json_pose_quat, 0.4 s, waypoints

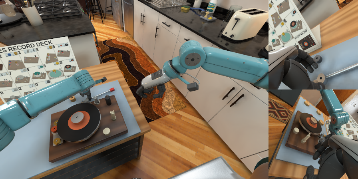R 407 -176 172, 0 0 -100, 35 94 0, 10, tips 18 29 106, 18 65 107, 6 43 75. L 607 104 49, 0 1 -100, -86 -51 0, 37, tips 15 -21 124, 24 -73 125, 6 -73 125. Base. Head -18 49. Camera 142 -24 562, 63 -20 -75, -30 -95 0
{"right": {"position": [0.407, -0.176, 0.172], "rotation": [0.001, -0.179, -0.984, 0.002], "gripper": 0.010, "thumb": [0.018, 0.029, 0.106], "index": [0.018, 0.065, 0.107], "middle": [0.006, 0.043, 0.075]}, "left": {"position": [0.607, 0.104, 0.049], "rotation": [0.003, -0.870, 0.493, 0.003], "gripper": 0.037, "thumb": [0.015, -0.021, 0.124], "index": [0.024, -0.073, 0.125], "middle": [0.006, -0.073, 0.125]}, "base": [0.000, 0.000, 0.000], "head": [-0.310, 0.848]}

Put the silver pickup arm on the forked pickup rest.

{"right": {"position": [0.408, -0.177, 0.172], "rotation": [0.003, -0.179, -0.984, 0.003], "thumb": [0.017, 0.029, 0.106]}, "left": {"position": [0.606, 0.103, 0.036], "rotation": [0.003, -0.869, 0.494, 0.003], "gripper": 0.038, "thumb": [0.015, -0.020, 0.124], "index": [0.023, -0.073, 0.125]}}
